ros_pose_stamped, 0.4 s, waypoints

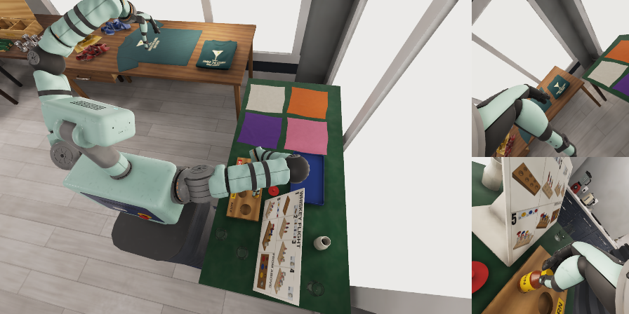R 197 -392 110, 0 0 -100, -100 -5 0, 9, tips 12 28 104, 18 47 105, 3 52 106. L 508 91 660, 0 0 -100, -100 0 0, 81, tips 13 10 103, 18 -89 104, 3 -90 105. Base. Camera -173 -442 1129, 46 17 -87, 24 -97 -6
right_pose: {position: {x: 0.1969, y: -0.3918, z: 0.1097}, orientation: {x: 0.725, y: -0.688, z: -0.001, w: 0.001}}
right_gripper: {position: 0.0090}
right_thumb: {thumb_x: 0.0123, thumb_y: 0.0283, thumb_z: 0.1044}
right_index: {index_x: 0.0185, index_y: 0.0475, index_z: 0.1047}
right_middle: {middle_x: 0.0027, middle_y: 0.0523, middle_z: 0.1056}
left_pose: {position: {x: 0.5082, y: 0.0907, z: 0.6603}, orientation: {x: -0.707, y: 0.707, z: -0.001, w: 0.000}}
left_gripper: {position: 0.0806}
left_thumb: {thumb_x: 0.0127, thumb_y: 0.0103, thumb_z: 0.1033}
left_index: {index_x: 0.0178, index_y: -0.0891, index_z: 0.1043}
left_middle: {middle_x: 0.0034, middle_y: -0.0896, middle_z: 0.1052}
base: {forward: 0.0000, left: 0.0000, turn_left: 0.000}

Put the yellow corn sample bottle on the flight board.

right_pose: {position: {x: 0.1965, y: -0.3924, z: 0.1086}, orientation: {x: 0.725, y: -0.688, z: -0.001, w: 0.001}}
right_gripper: {position: 0.0000}
right_thumb: {thumb_x: 0.0153, thumb_y: 0.0473, thumb_z: 0.0964}
right_index: {index_x: 0.0166, index_y: 0.0370, index_z: 0.1007}
right_middle: {middle_x: 0.0042, middle_y: 0.0421, middle_z: 0.1015}
left_pose: {position: {x: 0.5082, y: 0.0906, z: 0.6603}, orientation: {x: -0.707, y: 0.707, z: -0.001, w: 0.000}}
